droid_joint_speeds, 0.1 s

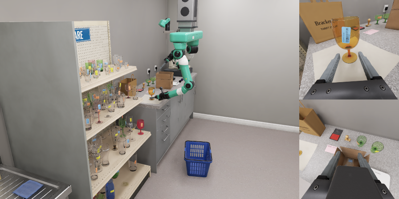R joints 41 37 94 -138 109 144, 447 -384 500, 57 34 -74, 35 -92 -16, 57. L joints 6 -26 93 -85 28 -106, 307 114 287, 86 -39 -31, -41 -91 0, 60. Torso joints 562. Base. Camera -759 2255 1062, 44 -84 -32, -89 -46 -1

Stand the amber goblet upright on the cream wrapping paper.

[0.00, 0.00, 0.00, 0.00, 0.00, 0.00, 0.29, 1.20, -0.34, 0.30, -0.43, 1.09, -0.07, 0.25, 0.000, 0.000, 0.000, 0.00]
